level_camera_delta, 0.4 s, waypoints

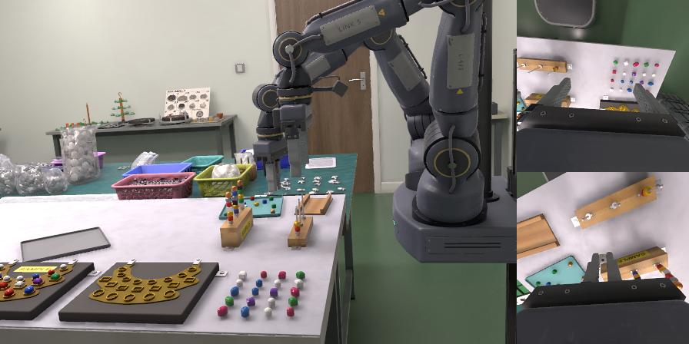R 15 328 1359, 0 100 0, -46 0 -89, 12. L 65 218 1069, 0 100 0, -20 0 -98, 110. Base. Camera 1297, -2 21 98, 100 8 0

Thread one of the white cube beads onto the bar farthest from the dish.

R535496405500472499489 L500500500500500500500 B500500500
